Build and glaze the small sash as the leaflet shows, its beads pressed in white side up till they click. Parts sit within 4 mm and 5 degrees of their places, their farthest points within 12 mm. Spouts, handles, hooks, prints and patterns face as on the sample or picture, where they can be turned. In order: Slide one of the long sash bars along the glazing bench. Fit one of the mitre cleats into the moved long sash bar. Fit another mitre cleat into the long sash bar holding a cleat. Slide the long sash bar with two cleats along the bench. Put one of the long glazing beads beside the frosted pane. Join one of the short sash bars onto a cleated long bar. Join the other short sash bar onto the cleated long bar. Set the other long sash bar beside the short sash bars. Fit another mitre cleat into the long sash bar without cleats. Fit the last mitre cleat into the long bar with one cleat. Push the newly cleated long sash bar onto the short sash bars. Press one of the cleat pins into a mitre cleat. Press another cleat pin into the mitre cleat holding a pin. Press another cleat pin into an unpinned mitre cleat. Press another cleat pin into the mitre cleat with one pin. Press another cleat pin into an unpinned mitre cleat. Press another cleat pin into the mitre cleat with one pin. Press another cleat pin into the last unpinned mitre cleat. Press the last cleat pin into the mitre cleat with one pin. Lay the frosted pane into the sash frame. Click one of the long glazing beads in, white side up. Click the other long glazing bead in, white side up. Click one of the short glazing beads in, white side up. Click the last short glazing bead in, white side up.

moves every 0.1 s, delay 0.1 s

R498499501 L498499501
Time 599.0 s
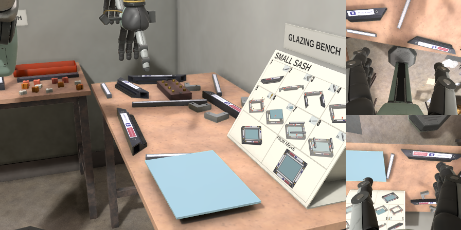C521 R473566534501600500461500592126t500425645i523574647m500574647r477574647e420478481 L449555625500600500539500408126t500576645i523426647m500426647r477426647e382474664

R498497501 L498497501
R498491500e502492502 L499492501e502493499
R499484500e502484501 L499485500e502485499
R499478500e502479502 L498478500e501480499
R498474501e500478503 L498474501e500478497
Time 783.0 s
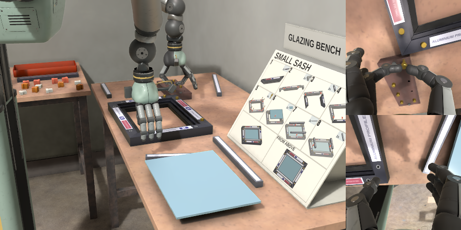C521 R478619535500600500531500405099t500441645i523558647m500558647r477558647e481505476 L500623652500600499400500503006t500514629i523418643m500491631r477417642e447518695

L510498445501503500500i500503502r500504502e532503466
L510498447500502500500e530501465
L509498447500502500500
L509498447500503499500
L510498445500503499500
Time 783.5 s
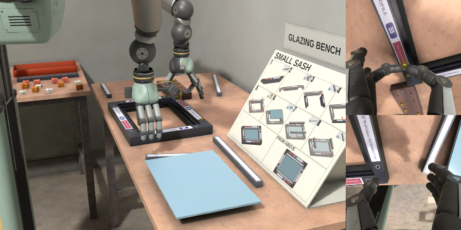C521 R478619535500600500531500405099t500441645i523558647m500558647r477558647e481505475 L506622622499600500400499507006t500514629i523421645m500491631r477422645e463520677

L509499446500502500500
L509499447500502500500e519502454
L509498446500503499500e518501450
L509498447500503499500e514502450
L509499448e511503448
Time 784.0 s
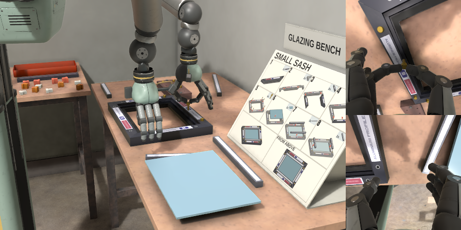C521 R478619535500600500531500405099t500441645i523558647m500558647r477558647e481505476 L511622592500600500401500513006t500514629i523421645m500491631r477422645e474522652

L509498449499502500500
L507498456500503500500
L506498465500502499500
L504499476
L502499487e500496481
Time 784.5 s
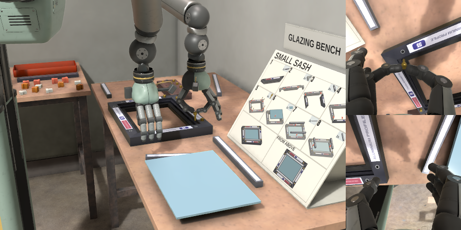C521 R478619535500600500531500405099t500441645i523558647m500558647r477558647e481505476 L516622568500600500401500516006t500514629i523421645m500491631r477422645e478523626

L500499495
hold
L498499501500501500500
hold
L499499501
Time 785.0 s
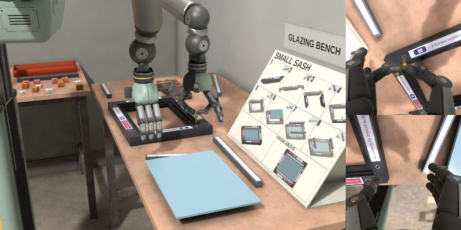C521 R478619535500600500531500405099t500441645i523558647m500558647r477558647e481505476 L516622566500600500401500517006t500514629i523421645m500491631r477422645e478522622

L499500501
L498502501
L498504501
L498505501
L499505500
L499504500
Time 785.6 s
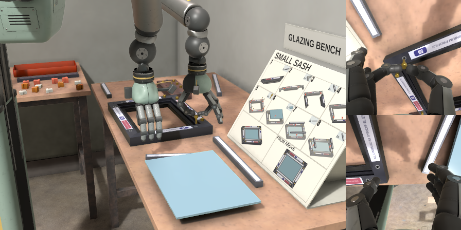C521 R478619535500600500531500405099t500441645i523558647m500558647r477558647e481505476 L516623566500600500401500517006t500514629i523421645m500491631r477422645e477523621

L498504502
L498504503
L499503503
L499502501
L499503500
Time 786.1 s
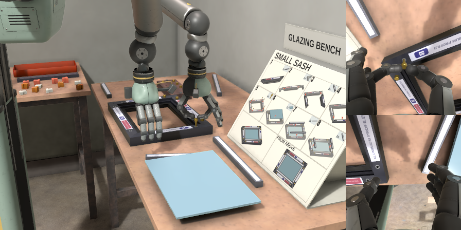C521 R478619535500600500531500405099t500441645i523558647m500558647r477558647e481505476 L516626566500600500401500517006t500514629i523421645m500491631r477422645e477525621

L499503500
hold
L498500501
hold
hold
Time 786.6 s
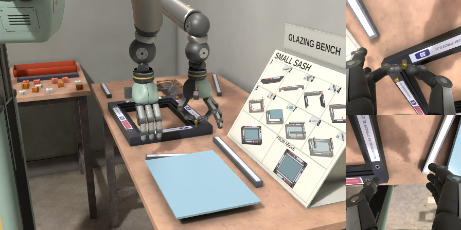C521 R478619535500600500531500405099t500441645i523558647m500558647r477558647e481505476 L516627566500600500401500517006t500514629i523421645m500490631r477422645e477525620

L499499501t500495497i500501500m500508496
L499499500t500499500i500501500m500502500
Lt500501500i500499500m500499500
Li500499500
Lt500502500m500498500
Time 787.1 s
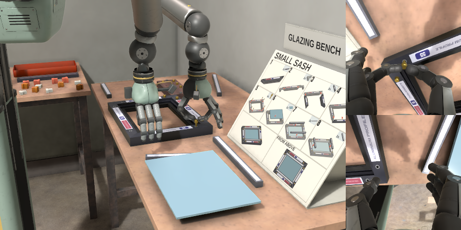C521 R478619535500600500531500405099t500441645i523558647m500558647r477558647e481505476 L516627566500600500401500517006t500514629i523422645m500490631r477422645e477525620

L499498501t500502500m500498500
L499495501499500500500t500504500i500490495m500495500r500490495
L498493501t500497500i500476484m500503500r500476484
L498495501t500494500m500506500
L499497501m500506500
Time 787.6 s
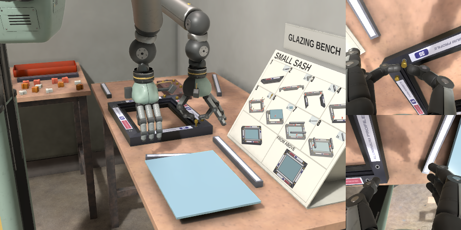C521 R478619535500600500531500405099t500441645i523558647m500558647r477558647e481505476 L516626565500600499401500517009t500515629i523406636m500489631r477407636e477525621

Lt500495500m500506500
Lt500496500
L498500501t500496500
L498501501t500498500m500502499r500499500
Lt500498498i500501501m500505497r500500501
